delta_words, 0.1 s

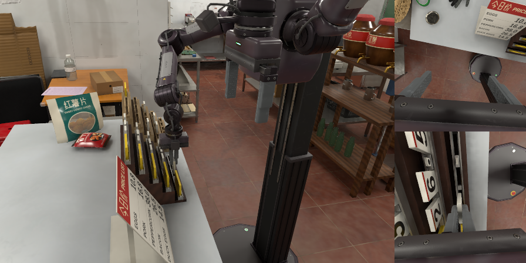R -74 654 1003, 0 100 0, 97 0 23, 7. L 95 197 503, 0 100 0, -34 0 94, 110. Base. Camera 743, 2 46 89, 100 -3 0

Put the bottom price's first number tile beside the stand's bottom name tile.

R down 1 away 2 close 7 L right 0 tipaway 0 B500500500
